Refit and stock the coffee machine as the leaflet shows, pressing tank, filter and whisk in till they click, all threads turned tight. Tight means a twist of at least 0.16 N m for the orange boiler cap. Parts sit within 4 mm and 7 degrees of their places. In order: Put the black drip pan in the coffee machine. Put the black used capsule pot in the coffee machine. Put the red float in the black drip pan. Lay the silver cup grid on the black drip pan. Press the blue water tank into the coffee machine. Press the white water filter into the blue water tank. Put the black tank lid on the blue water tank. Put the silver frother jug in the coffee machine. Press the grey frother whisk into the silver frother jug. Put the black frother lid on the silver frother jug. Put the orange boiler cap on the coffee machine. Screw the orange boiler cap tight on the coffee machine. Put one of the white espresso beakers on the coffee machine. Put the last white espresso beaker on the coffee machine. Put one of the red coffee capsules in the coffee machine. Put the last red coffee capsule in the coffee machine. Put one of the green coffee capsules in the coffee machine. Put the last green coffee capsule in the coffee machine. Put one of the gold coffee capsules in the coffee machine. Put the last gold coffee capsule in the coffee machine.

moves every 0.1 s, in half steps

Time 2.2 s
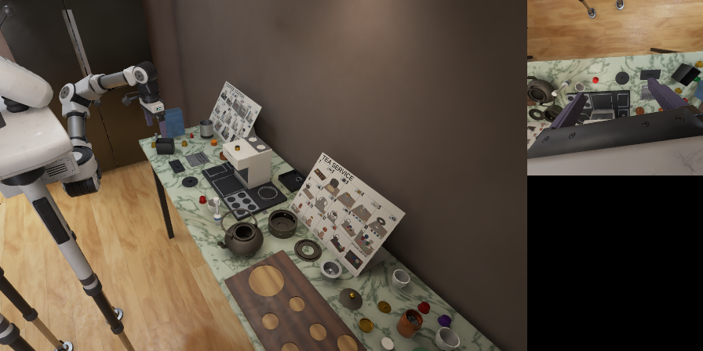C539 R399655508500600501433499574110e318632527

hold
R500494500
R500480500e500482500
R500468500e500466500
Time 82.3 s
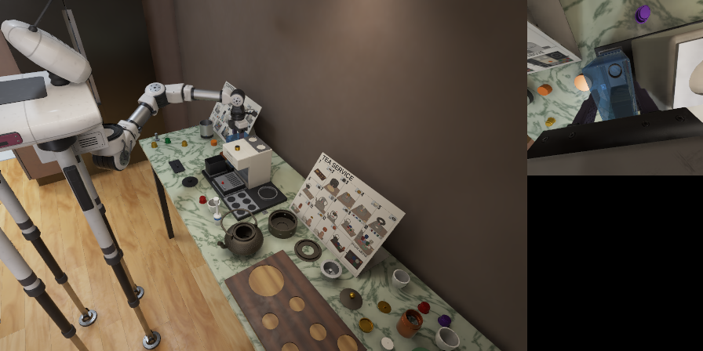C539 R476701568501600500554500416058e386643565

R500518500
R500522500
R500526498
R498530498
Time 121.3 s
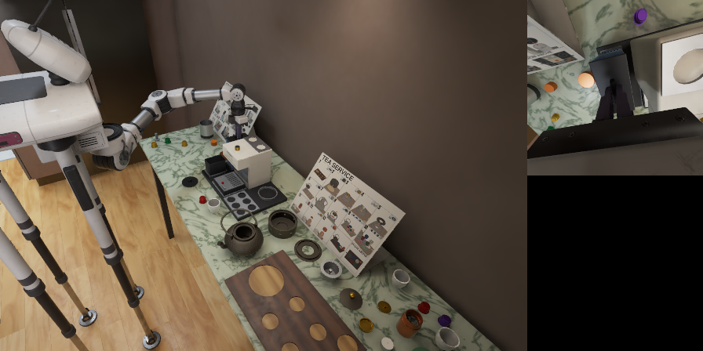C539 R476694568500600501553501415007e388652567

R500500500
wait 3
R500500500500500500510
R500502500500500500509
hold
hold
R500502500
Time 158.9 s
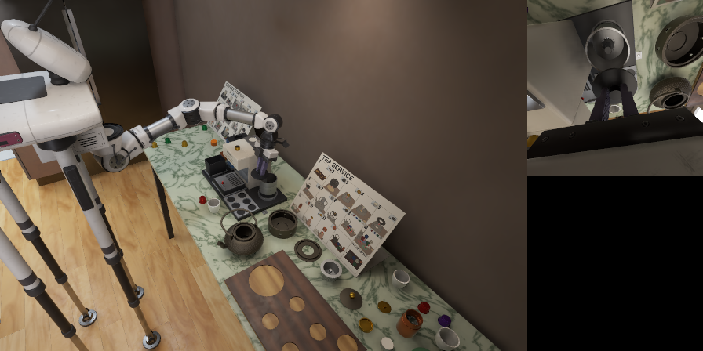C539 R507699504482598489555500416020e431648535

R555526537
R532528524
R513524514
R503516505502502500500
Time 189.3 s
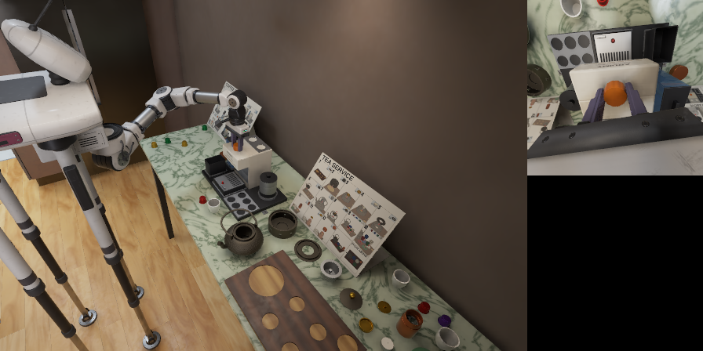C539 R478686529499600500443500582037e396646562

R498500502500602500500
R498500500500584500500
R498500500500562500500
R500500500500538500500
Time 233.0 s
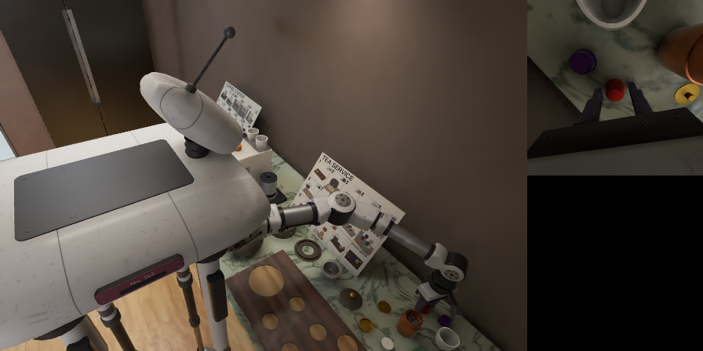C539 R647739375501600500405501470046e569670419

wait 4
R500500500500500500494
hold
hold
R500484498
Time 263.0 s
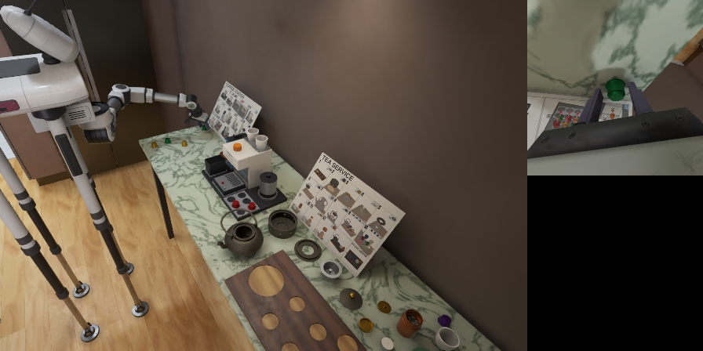C539 R416738666519591537411500545046e320667617

hold
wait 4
R500500500500500500494
hold
hold
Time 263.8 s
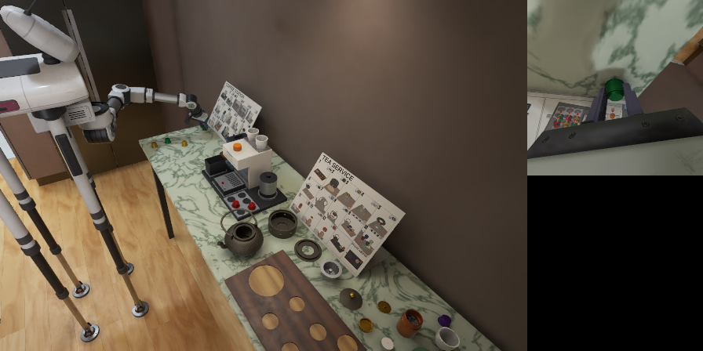C539 R416738666519591537411500545029e320667617

R500480500
R502460498
R499438486e491474498
R493430469
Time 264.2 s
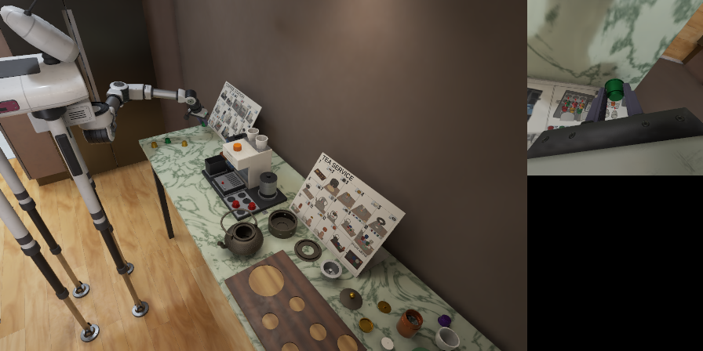C539 R416728664519591537411500545029e319664617

R488428445
R487436423
R485448403500498500500
R482460387498496500500
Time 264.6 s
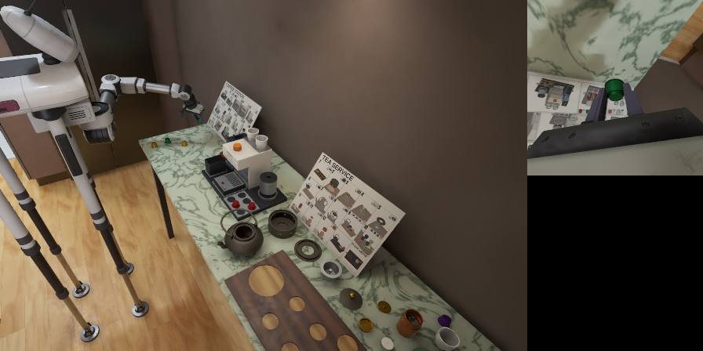C539 R413716646519590538411500545029e313655615

R480470379498496500500
R477480376498496502500
R479488376498496502500
R479492376498496500500e501482496
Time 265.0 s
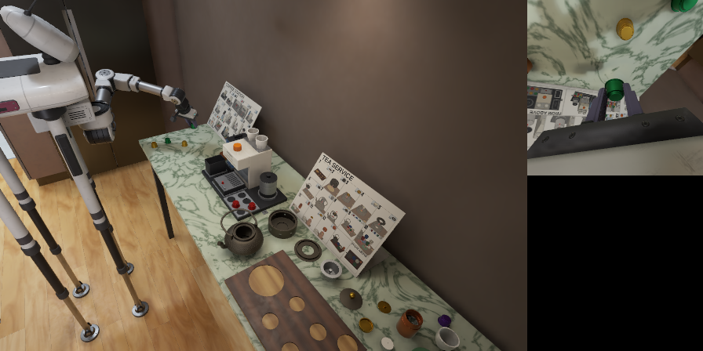C539 R408712620518591538409500542029e310647612

R479494376498496500500e510486498
R481496375498494500500e525482501
R487496374498494500500e546480502
R493496373498494500500e566480504
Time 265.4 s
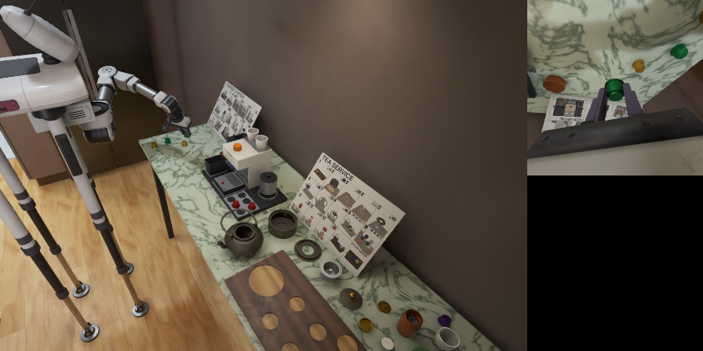C539 R405710594517591539408500539029e314643612

R501498373500494502500
R508498374500494502500
R518496373498494500500
R527494378498494500500
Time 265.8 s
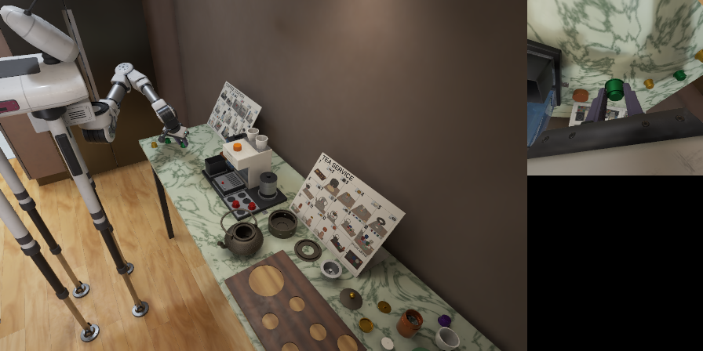C539 R407710567515591539406501534029e337638612

R536496380500494502500
R544496382500494502500
R553496386500494500500
R561496393500494500500
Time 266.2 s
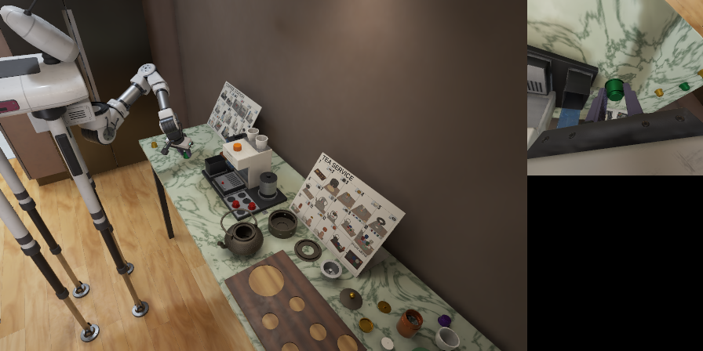C539 R415709545512591540405500530029e369634600

R568496397498494500500
R575496400498494498500
R579496403500496498500
R584498406500496500500
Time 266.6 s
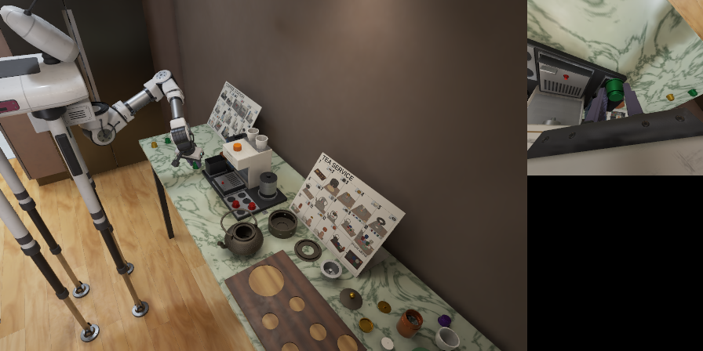C539 R433708521510591540403500526029e393635582

R587500412500496500500
R592504415500496498500
R597508420
R599514428500498498500
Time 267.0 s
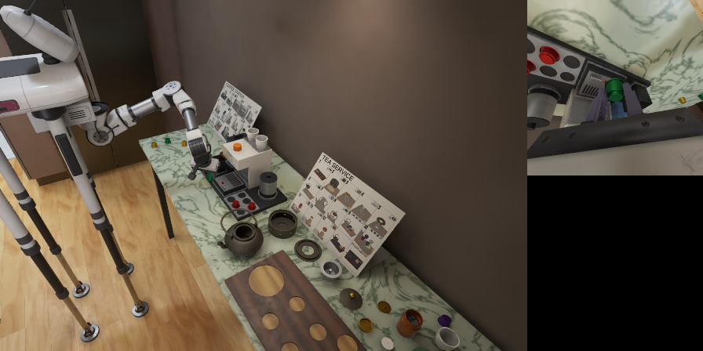C539 R453709503509591541403499523029e408639562

R598520444
R594528463500498498500
R586536490
R577546516
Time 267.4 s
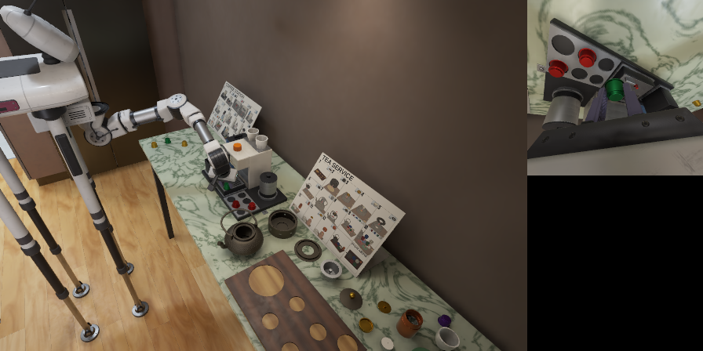C539 R471715497508591541402499521029e415647546

R573556535
R568560543
R551552536
R532540524
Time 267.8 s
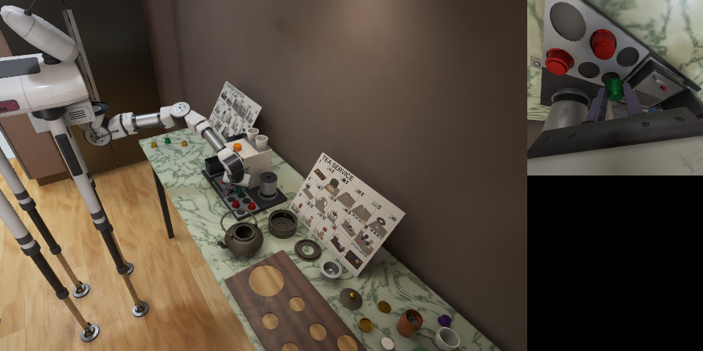C539 R484726503508591540402500521029e417655544

R516528515
R506518509
R503508503
hold
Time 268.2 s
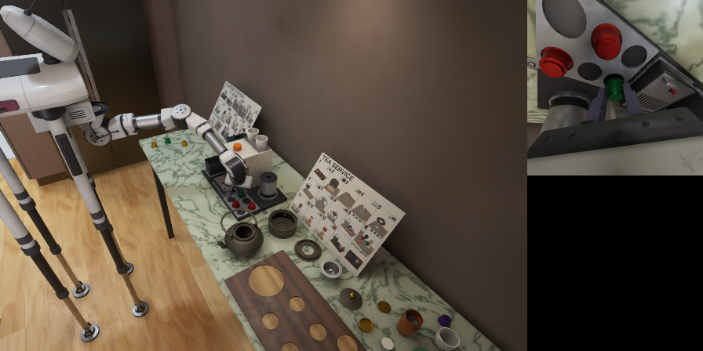C539 R485729505509591540402500521029e418658544

hold
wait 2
R500504500
R500508498500500498500
R500512498
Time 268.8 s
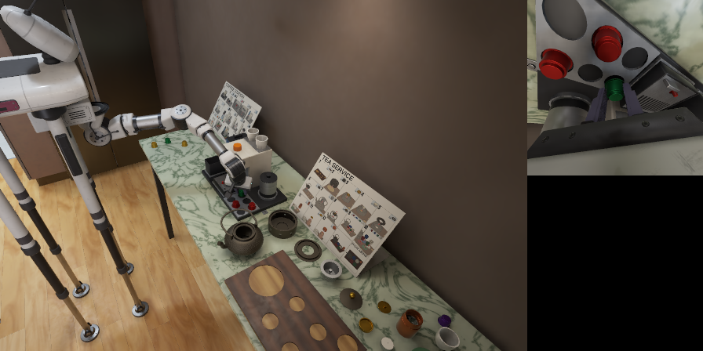C539 R485730504510591540402501521029e418658544

R500512500
R500512500
R500510500
R500508500
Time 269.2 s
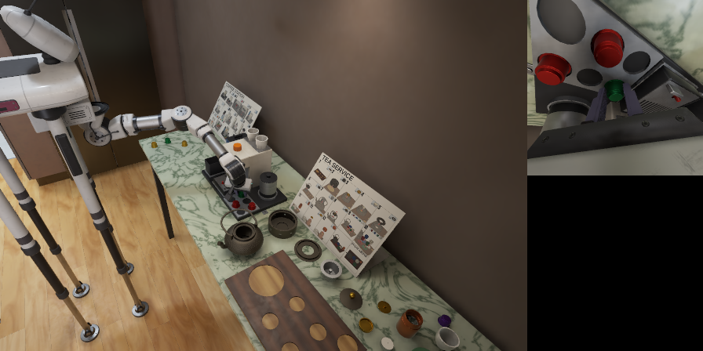C539 R485733504509591540402501521029e418660544

hold
hold
R500502500498500500510
R500502500498500500509
R500502500500500500500
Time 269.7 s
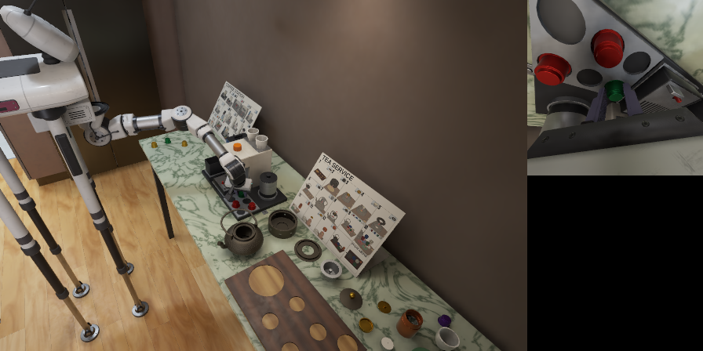C539 R485733504510591540402501521031e418660544

hold
hold
hold
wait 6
R498482492500500500508
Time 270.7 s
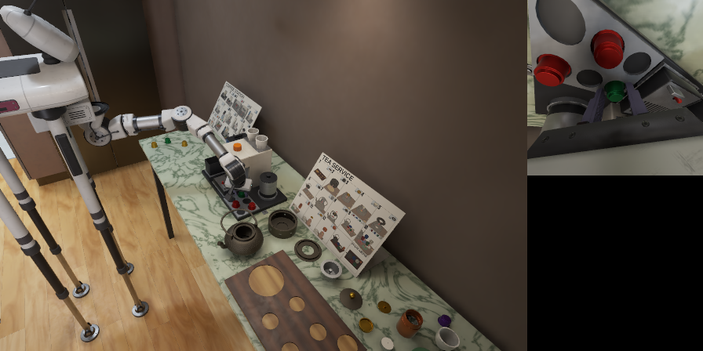C539 R485733504510591540402501521038e418660544

R495466485
R484454473
R470454466
R456460465
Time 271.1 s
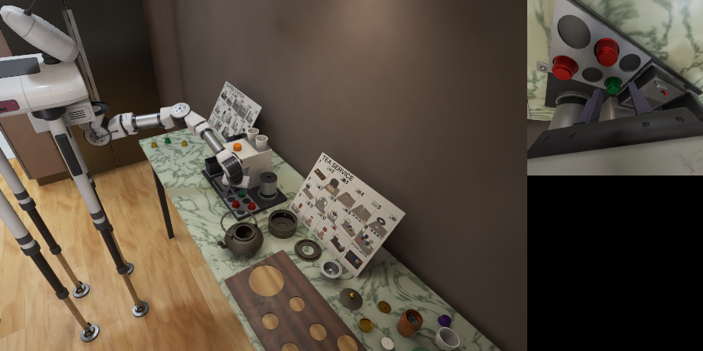C539 R482725499510591540402501521046e418655542

R444470475498500502500
R426480500497502503500
R411486525494502501500
R400490550492502502500e464478598
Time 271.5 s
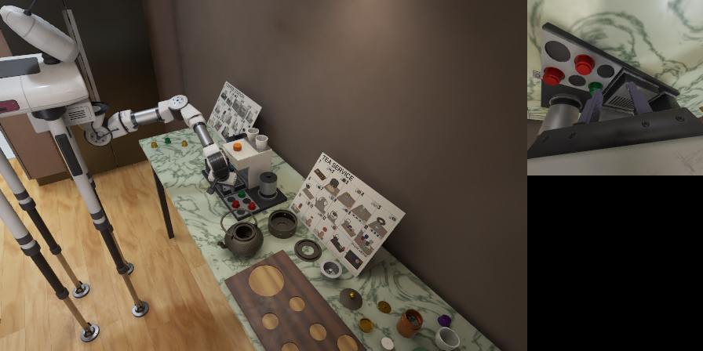C539 R467720498510592538403501523046e414649552

R395492564491502504500e454484608
R394496570489504504500
R397498571487506505500
R398500575485506505500
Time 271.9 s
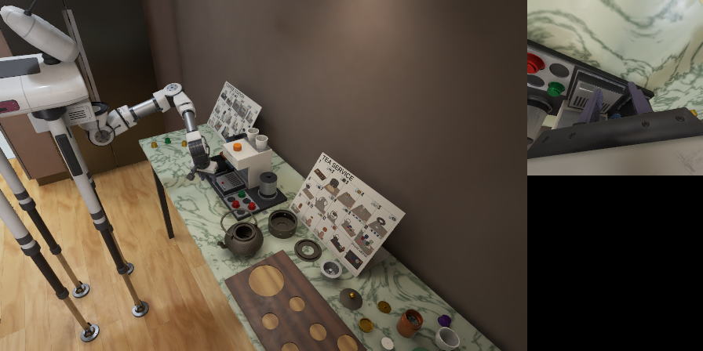C539 R445719512510595530403502526046e402645575

R400500577483506508500
R400498579483506508500
R403498580483506506500
R408498585481506506500
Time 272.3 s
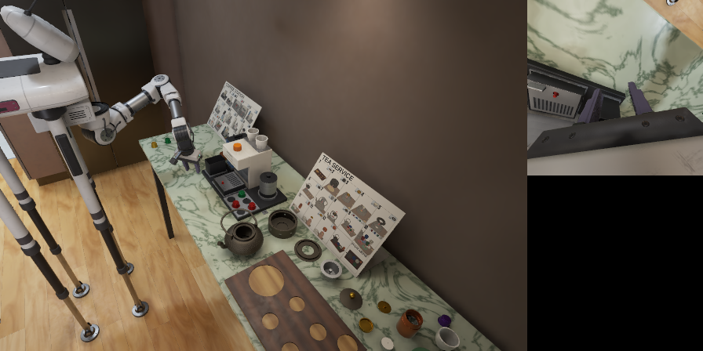C539 R424718529508598519405502530046e380645598

R413498588481508508500e350532590
R415498592481508508500e336536574
R420500595481508508500
R425498598481508508500
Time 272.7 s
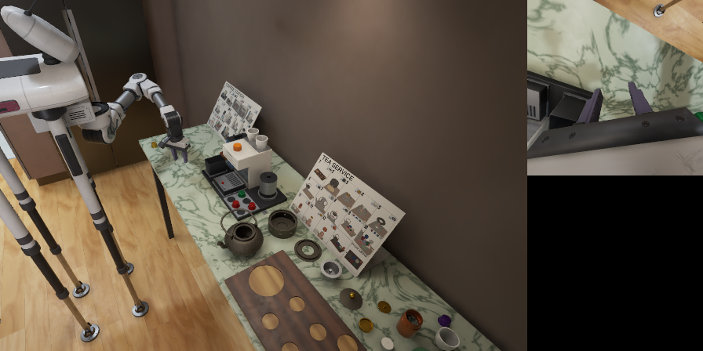C539 R405718549503600505407501536046e346652614

R430498601483508508500
R434498604485506507500
R437498608485506507500
R442498611487506507500
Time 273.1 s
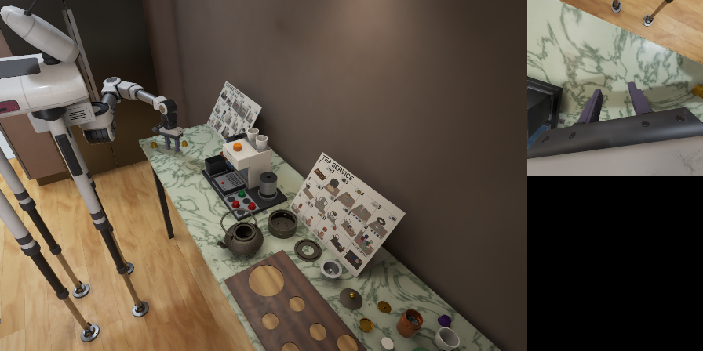C539 R393718568498600494408501540046e311659615

R444500612487506507500
R447500616489506506500
R449500615491504506500
R450502617495504503500
